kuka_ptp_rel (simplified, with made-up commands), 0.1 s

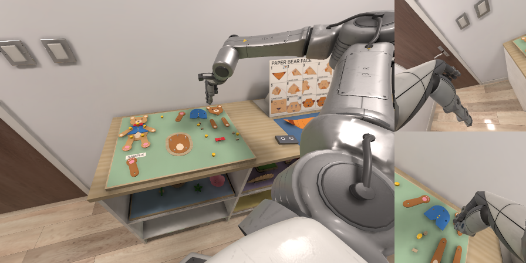R joints 100 94 -103 101 -105 56 -120, 606 -462 132, 0 0 -100, 91 -41 0, 0, tips 17 42 134, 25 52 135, 7 53 134, -11 45 66. L joints 59 78 -14 122 81 -103 51, 564 368 335, 0 0 -100, -100 0 0, 104, tips 9 10 133, 25 -112 135, 6 -113 135, -11 -113 131. Torso joints 594. Base. Head -35 42. Camera 123 -48 499, 61 -43 -67, -57 -82 0

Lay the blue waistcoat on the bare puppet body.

R: PTP_REL {A1 -0.40, A2 -0.85, A3 0.01, A4 0.13, A5 -1.97, A6 -0.26, A7 2.96}
R: GRIP(3.2)
R: SET_thumb({thumb_x -2.0, thumb_y -9.0, thumb_z 1.1})
R: SET_index({index_x 2.1, index_y 10.0, index_z 2.0})
R: SET_middle({middle_x 0.1, middle_y 9.6, middle_z 2.3})
R: SET_ring({ring_x 0.0, ring_y -0.1, ring_z 1.0})
